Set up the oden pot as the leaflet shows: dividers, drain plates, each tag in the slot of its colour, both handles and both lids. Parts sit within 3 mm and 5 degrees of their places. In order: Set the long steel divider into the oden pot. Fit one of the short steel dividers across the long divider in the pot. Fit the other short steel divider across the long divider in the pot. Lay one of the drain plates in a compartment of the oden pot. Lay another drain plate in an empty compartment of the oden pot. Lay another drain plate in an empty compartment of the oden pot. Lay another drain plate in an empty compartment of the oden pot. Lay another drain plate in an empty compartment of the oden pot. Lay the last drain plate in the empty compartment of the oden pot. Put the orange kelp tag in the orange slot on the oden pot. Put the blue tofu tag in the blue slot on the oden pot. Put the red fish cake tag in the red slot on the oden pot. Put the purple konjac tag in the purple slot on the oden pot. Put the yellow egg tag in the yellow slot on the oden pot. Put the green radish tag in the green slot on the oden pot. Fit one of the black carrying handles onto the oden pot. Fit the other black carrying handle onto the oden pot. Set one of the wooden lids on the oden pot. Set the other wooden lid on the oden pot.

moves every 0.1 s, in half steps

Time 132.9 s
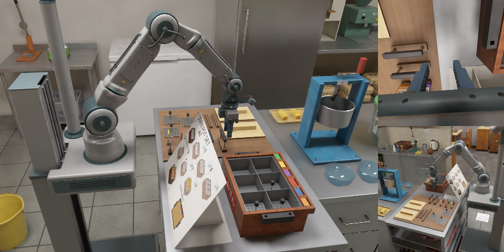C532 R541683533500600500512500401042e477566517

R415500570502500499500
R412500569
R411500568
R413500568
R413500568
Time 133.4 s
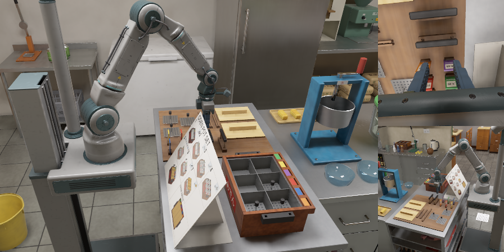C532 R518683552500600500512500401042e464560524

R412500567
R411502568
R412504569
R413508568
R416514564
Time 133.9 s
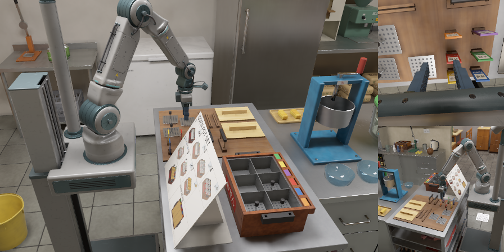C532 R496684570501600500512500401042e453557531

R420522561
R432532553
R450540540
R468540525
R485534510
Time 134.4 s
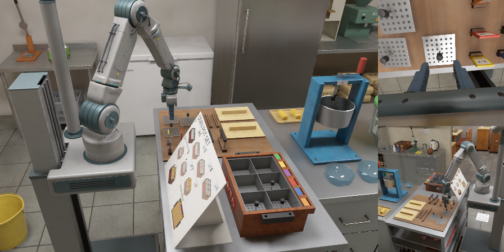C532 R481691581500600500512500401042e450561541

R497522502
R500510500
hold
hold
R502514499
